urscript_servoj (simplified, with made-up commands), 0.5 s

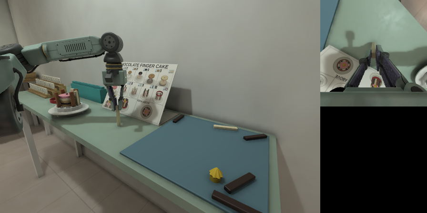R joints -58 103 71 123 69 98 90, 595 -45 97, 0 0 -100, -34 94 0, 11. Torso joints 618. Base. Camera 97 -418 295, 89 32 -32, 35 -94 2
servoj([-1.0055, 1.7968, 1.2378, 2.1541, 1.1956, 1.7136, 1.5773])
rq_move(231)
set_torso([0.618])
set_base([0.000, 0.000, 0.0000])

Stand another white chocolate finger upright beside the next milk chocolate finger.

servoj([-1.2811, 1.8579, 1.1034, 2.1083, 1.0730, 1.7979, 1.8449])
rq_move(236)
set_torso([0.619])
set_base([0.000, 0.000, 0.0002])
